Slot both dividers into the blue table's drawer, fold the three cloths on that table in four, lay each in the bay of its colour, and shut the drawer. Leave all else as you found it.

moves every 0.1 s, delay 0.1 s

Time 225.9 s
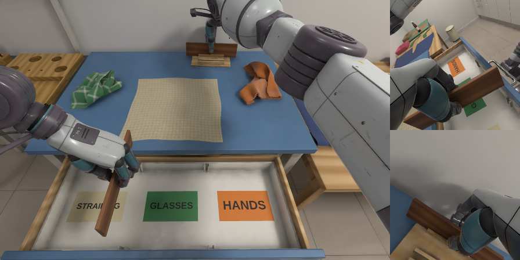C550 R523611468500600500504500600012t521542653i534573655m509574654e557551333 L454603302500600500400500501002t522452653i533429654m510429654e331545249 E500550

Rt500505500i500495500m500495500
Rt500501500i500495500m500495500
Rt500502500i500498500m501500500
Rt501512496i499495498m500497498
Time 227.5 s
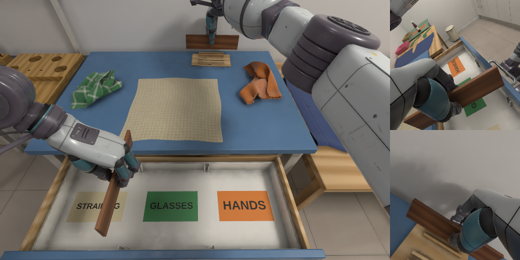C550 R523600467500600500504500600002t521546653i533569655m508569654e560547333 L454603302500600500400500501002t522452653i533429654m510429654e331545249 E500550

R503478470500492500500e557496492
R505487458500489500500
R506490449499486501500
R505492443498484501500
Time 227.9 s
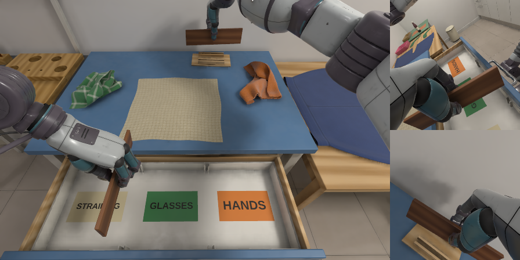C550 R524591453501600502492498600002t521546653i533569655m508569654e580545330 L454603301500600500400500501002t522452653i533429654m510429654e331545249 E500550

R504493441498484501500e557507478
R504494442498484501500e551504478 Lt503478491m498512494
R505495442498483500500e547503477
R504495442498483500500e542503477
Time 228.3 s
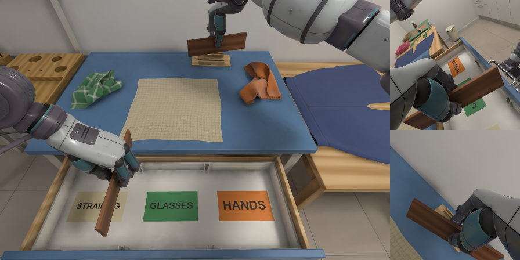C550 R525588430500600502470498595002t521546653i533569655m508569654e605548321 L454603302500600500400500501002t522452653i533429654m509429654e331545249 E500550

R503495442498484501500e538503477
R501496442498484501500e534504477
R500499442498483500500e532503477
R498500442498483500500e529502478
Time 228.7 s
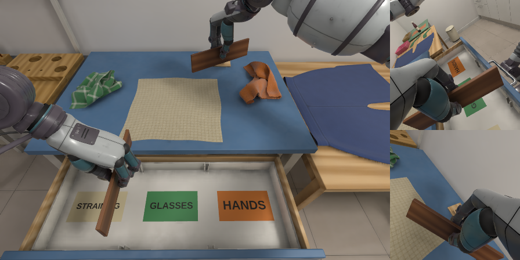C550 R525586406500600502449498586002t521546653i533569655m508569654e621550311 L454603302500600500400500501002t522452653i533429654m509429654e331545249 E500550

R496502442498484500500e526503479
R494502442498484500500e523503480
R492504442498484500500
R491505442498484501500
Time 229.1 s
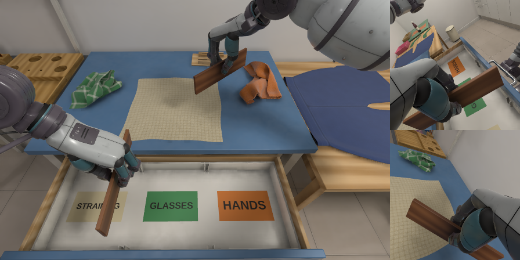C550 R523586382501600502431499572002t521546653i533569655m508569654e632550302 L454603302500600500400500501002t522452653i533429654m509429654e331545249 E500550

R490506443498484501500
R491507443498484500500e513503486
R490506443499484500500e512501487
R490506443499484500500e512502487
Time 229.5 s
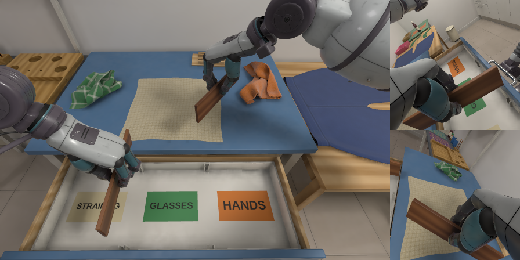C550 R519589359500600501417500556002t521546653i533569655m508569654e639553295 L454603302500600500400500501002t522452653i533429654m509429654e331545249 E500550

R490506442499484500500e509503489
R490506442498484500500e509502490
R490507443498483500500
R490507443498483500500
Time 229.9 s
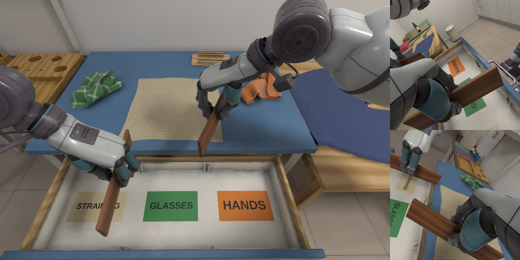C550 R515591336500600501407500536002t521546653i533569655m508569654e643553290 L454603302500600500400500501002t522452653i533429654m509429654e331545249 E500550

R490507443499484500500 Lt502478491i498512495m499511495
R491510445499485500500e502505496
R492516448499485500500e502507496
R495522457498487500500e501511496
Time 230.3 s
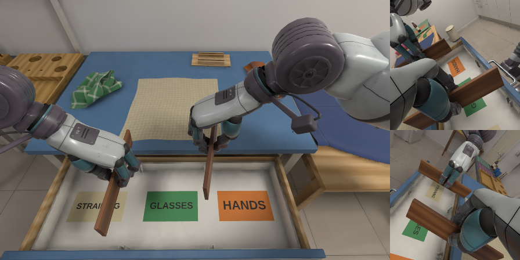C550 R511594313500600502401500515002t521546653i533569655m508569654e645556287 L454603302500600500400500501002t521452653i534430654m509429654e331545249 E500550

R497527467498490500500e501515495
R499523480499493500500e502513495
R500512491e501506497
hold
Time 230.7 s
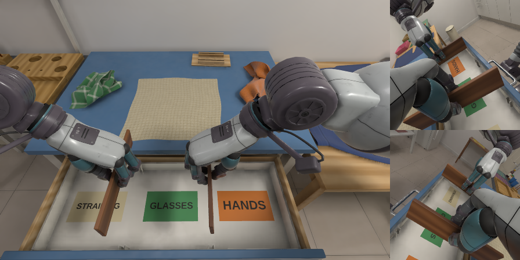C550 R509603301500600501400500502002t521546653i533569655m508569654e645560285 L454603302500600500400500501002t521452653i534430654m509429654e331545249 E500550

R499500500499500500500
hold
R500500501 L500500501
R502500501 L501500502 B499501500
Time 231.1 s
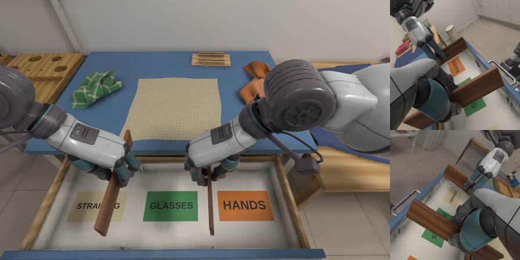C550 R509604301500600500400500501002t521546653i533569655m508569654e645561285 L454603302500600500400500501002t521452653i534430654m509429654e331545249 E500550

R504499503 L503500503 B497503500
R504499504 L505500504 B495504500
R505499506 L505499506 B493505500
R506500507 L506499507 B492507500
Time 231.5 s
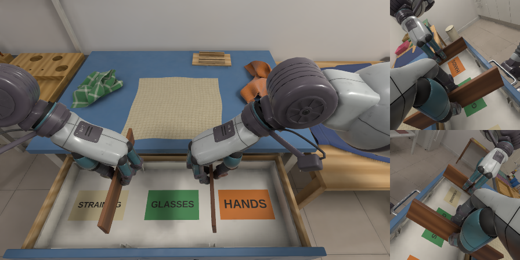C550 R511603302500600500400500501002t521546653i533569655m508569654e646560284 L456603303500600500400500501002t521452653i534430654m509429654e332545252 E500550

R508500509 L508499509e505500514 B491508500
R509500510 L509500510e506500516 B490509500
R510499512 L510500511e506500517 B489509501
R511500511 L511500512501500500500 B488510501
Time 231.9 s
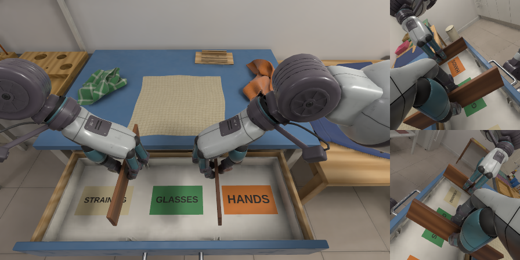C550 R514604306500600500400500501002t521546653i533569655m508569654e648560282 L459603307500600499400500501002t521452653i534430654m509429654e335546257 E500550

R511500512 L511499512 B487510500
R511500512 L511499512 B487511500
R511499513 L511500513 B487511500
R512500513 L512500513 B487511500
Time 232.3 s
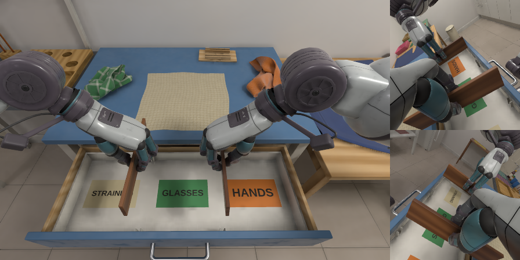C550 R519603311500600500400500501002t521546653i533569655m508569654e651559280 L464603312499600500400499501002t521452653i534430654m509429654e338547265 E500550

R511500513 L511500513 B488511500
R511500512 L511500512 B488510500
R510499511 L510500511 B489510501
R509500510 L510500510 B489509500
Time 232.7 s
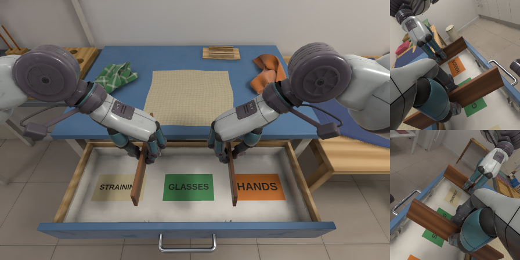C550 R524603316500600500400500501002t521546653i533569655m508569654e652558277 L469603317500600500400500501002t521452653i534430654m509429654e341548272 E500550

R508500509e504495496 L509499510 B491508500
R507500508 L507500508 B492507500
R507500507 L506500507 B493506501
R505500505 L505500505 B495504500
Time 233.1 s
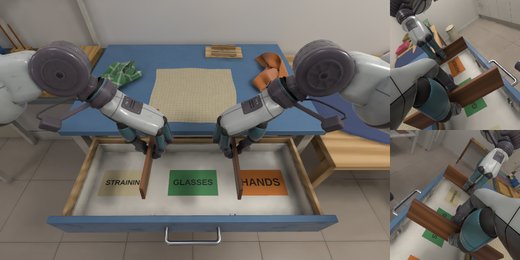C550 R527604320500600500400500502002t521546653i533569655m508569654e653557275 L472603321500600500400500501002t521452653i534430654m509429654e344549277 E500550

R503499504 L503499504 B496503500
L502499502500501500500
L501500501
hold
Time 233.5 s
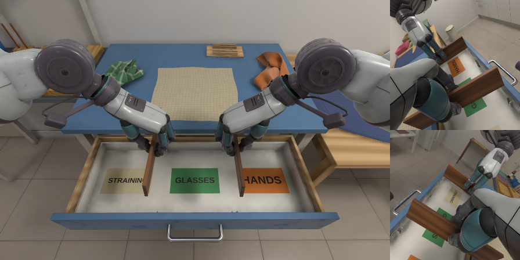C550 R528604321500600500400500502002t521546653i533569655m508569654e653557275 L473603322500600500400500502002t521452653i534430654m509429654e345550278 E500550

hold
hold
hold
R502507494504500504500 L497510496503498496500
R504515490507499507500 L494520494506497492500
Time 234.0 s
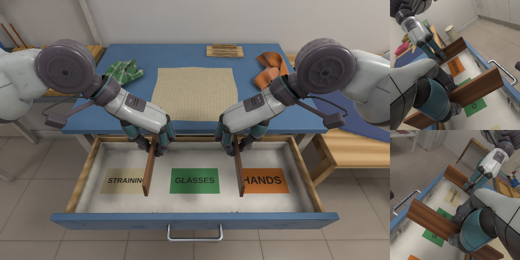C550 R528604321500600500400500502002t521546653i533569655m508569654e653557275 L473603322500600500400500502002t521452653i534430654m509429654e345550278 E500550

R504522489507499507500 L494527492506498493500
R502524494 L497527495504499496500
R501528499502500502500 L499530498
R501529501 L499530501
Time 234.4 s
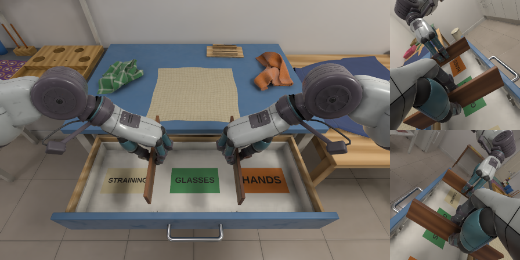C550 R529611318492599509400492500002t521546653i533569655m508569654e658560266 L472613321508599507400508499002t521452653i534430654m508429654e341554271 E500550

R500528500500500500500 L500528501e501508500
R500525499 L500525500e500506500
R500515500t503524491i497486494 L500515499
R500506500 L500506499
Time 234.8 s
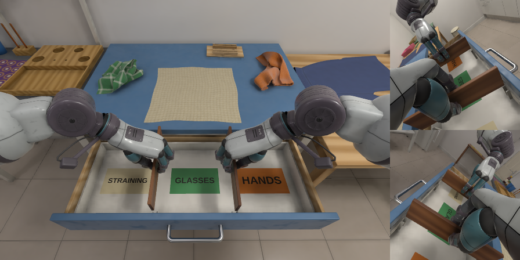C550 R529623318492599509400492500002t521546653i533569655m508569654e657564264 L472624320508599507400508499002t521452653i534430654m508429654e341558269 E500550

L500500500
hold
hold
R498499501499499501500 L500500500500500499500
R497497502498497502500
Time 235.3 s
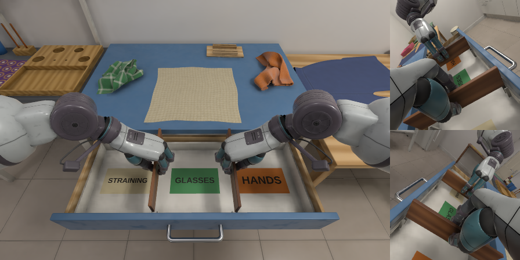C550 R529624318492599509400492500002t521546653i533569654m508569654e657565264 L471626320508599507400508499002t521452653i534430654m508429654e341558269 E500550

R496497503497497502500 L500500500500499499500
R496497504496497502500 L500501500
R496498503496497502500e496500508 L500502499500500499500
R497499503497497502500 L500502500500500499500
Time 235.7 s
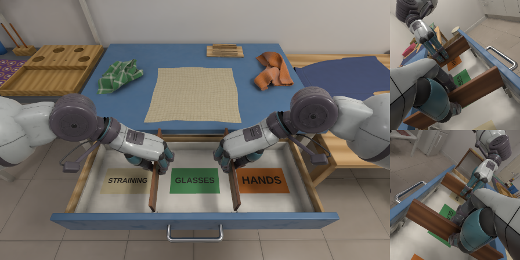C550 R527623319488599504401488496002t521546653i533569654m508569654e655566267 L472626320509599507400510498002t521452653i534430654m508429654e341559269 E500550

R498502502 L500503500
R499506500 L500505500
R500507499 L500506499
R500507499 L500506499
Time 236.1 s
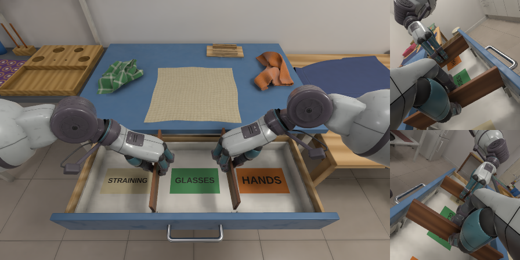C550 R526624320487599502401487495002t521546653i533569654m508569654e655566268 L472628320510599507401510498002t521452653i534430654m508429654e341559268 E500550

R500505499 L500506498
R500505498 L500505497
R500505498 L500505498t501478491i498512495m500510495
R500506499499500500500 L500506499499500500500
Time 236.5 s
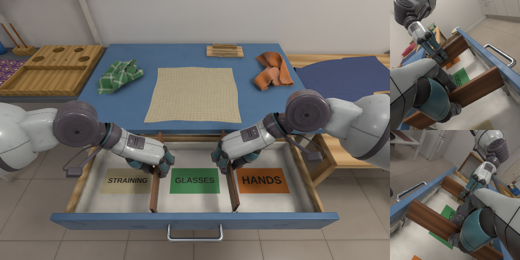C550 R526626319487599502401487495002t521546653i533569654m508569654e655567268 L472630320510599507401510498002t521452653i534430654m508429654e341560268 E500550

R500506500 L500507499498500500500
R500506501498500500500 L500507499
R500506501 L500507499499500500500
R500506500499500500500 L500507499499500500500
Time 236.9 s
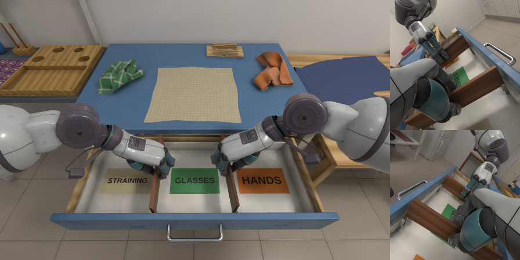C550 R526629319487599500401487495002t521546653i533569654m508569654e654568268 L472632320510599506401511498002t521452653i534430654m510429654e341561268 E500550

hold
hold
hold
R502497499503501499500
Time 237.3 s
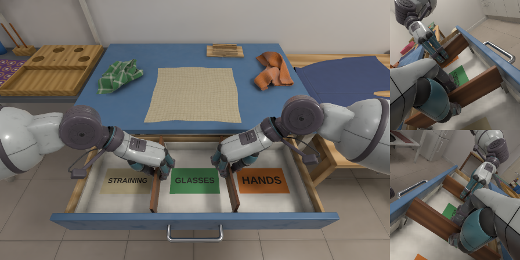C550 R526630319487599499401487495002t521546653i533568654m508569654e654569268 L472634320510599505401511498002t521452653i534430654m510429654e342562269 E500550

R503494499505503499500t504524491i498487495m499488494
R503491498506503499500
R503491497506503500500
R503492497506503500500
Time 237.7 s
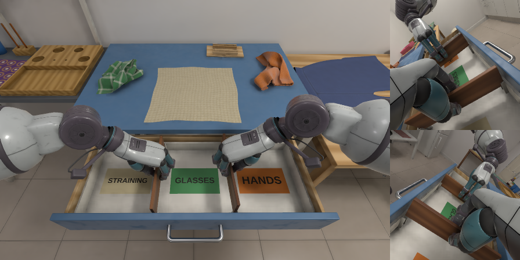C550 R527628319488599504401488497002t521546653i533568654m508569654e655567266 L472634320510599505401511498002t521452653i534430654m510429654e342562269 E500550

R504492498506503499500 Lt503477492
R503491498506503499500
R502492498506503499500
R502495498
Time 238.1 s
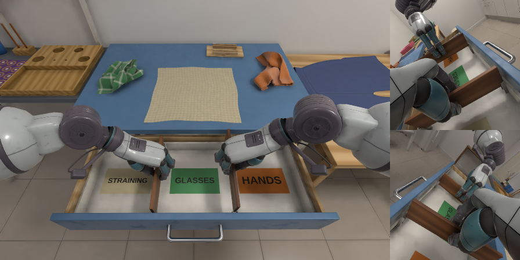C550 R529625318490599513401489501002t521546653i533569654m508569654e658565262 L472634320510599505401511498002t521452653i534430654m510429654e342562269 E500550

hold
hold
hold
R498501500498500499500
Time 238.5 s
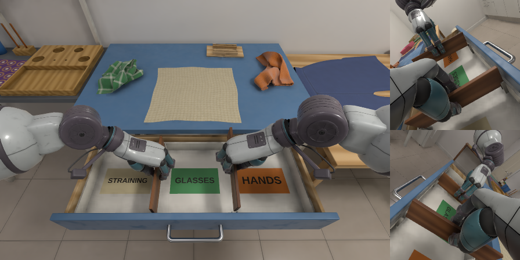C550 R529624318490598516401490502002t521546653i533569654m508569654e659564261 L472634320510599505401510498002t521452653i534430654m510429654e342562269 E500550

R498503499496500497500
R498505500496500497500e495500510
R499506500
R500507500
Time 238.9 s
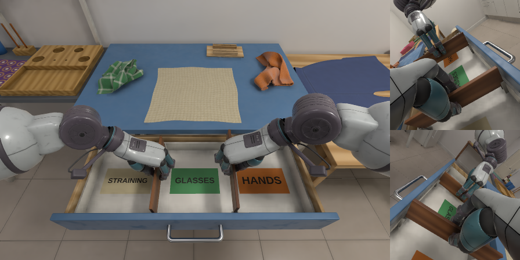C550 R529626318493599511400493502002t521546653i533569654m508569654e657565264 L472634320510599505401510498002t521452653i534430654m510429654e342562269 E500550

R501507499
R500505498
R500504497
R500505497
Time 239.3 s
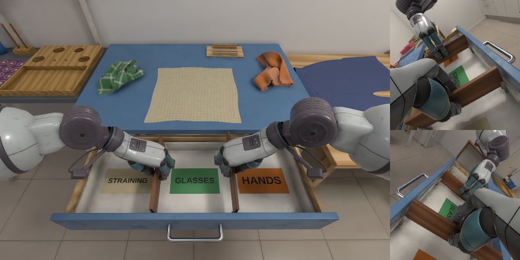C550 R529628318493599511400493502002t521546653i533568654m508569654e657566264 L472634320510599505401510498002t521452653i534430654m510429654e342562269 E500550

R500506499499500500500
R500507499
R500508499498500500500
R500507499
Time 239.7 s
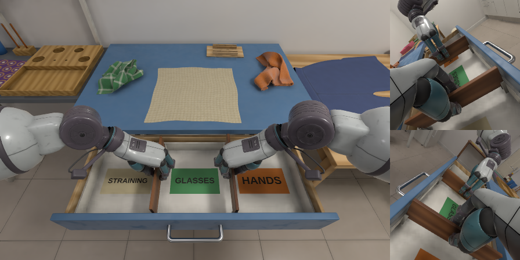C550 R529631318493599510400493502002t520546653i533568654m508569654e657566264 L472635320510599505401510498002t521452653i534430654m510429654e342562269 E500550

R499507498499500500500
hold
R500502498
hold
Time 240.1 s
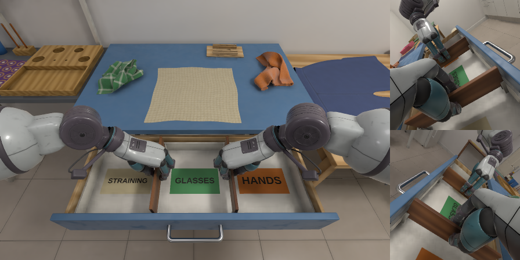C550 R529633318493599509400493503002t520546653i533568654m508569654e656568264 L472635320510599505401510498002t521452653i534430654m510429654e342562269 E500550

Lt503477491
R500501498 L500500498
R500505498499500500500 L500505498500500501500
R500510499 L501509499500500502500
